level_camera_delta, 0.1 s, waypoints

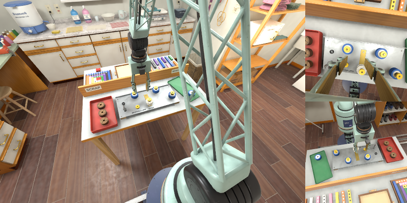R -81 589 621, -2 100 0, 94 2 33, 74. Camera 707, 0 76 65, 100 0 0

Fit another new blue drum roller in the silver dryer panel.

R578500514500500498500
